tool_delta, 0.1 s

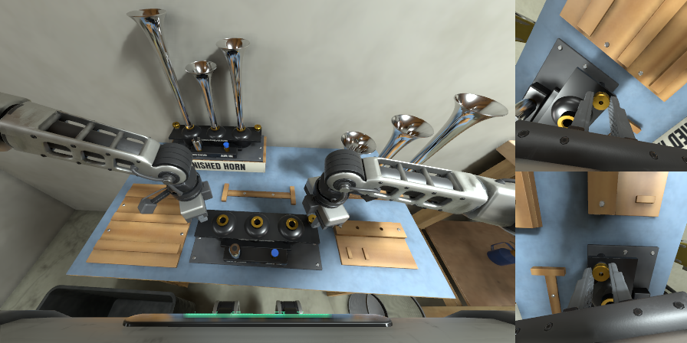R 153 449 193, 0 100 0, 21 0 -98, 25. L -156 449 209, 0 100 0, -37 0 93, 24. Base. Head 0 52. Camera 518, 0 78 62, 100 0 0

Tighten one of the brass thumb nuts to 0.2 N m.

R501499501500501500487 L500501500500500499487 B500500500
